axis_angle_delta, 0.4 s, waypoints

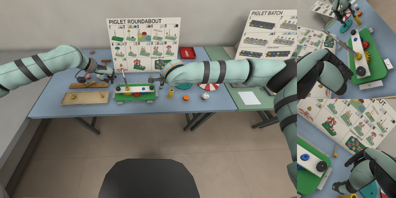R 542 -55 93, 3 13 -99, 100 -6 2, 29, tips 13 10 105, 13 68 105, 5 36 62. L 542 202 100, 0 1 -100, -46 89 1, 0, tips 18 -37 68, 15 -40 105, 5 -37 62. Base. Head 1 46. Camera 171 2 517, 54 1 -84, 2 -100 0

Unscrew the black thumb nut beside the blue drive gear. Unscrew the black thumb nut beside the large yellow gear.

right position: 1.0 4.7 0.2; rotation: -0.97 0.22 0.10 7.8; gripper: 3.0; thumb: 0.0 0.0 0.0; index: 0.0 0.0 0.0; middle: 0.0 0.0 0.0
left position: 0.0 0.1 0.0; rotation: -0.28 -0.64 0.72 0.1; thumb: 0.0 0.0 0.0; index: 0.0 0.1 -0.1; middle: 0.0 0.0 0.0
base: 0.0 0.1 0.0
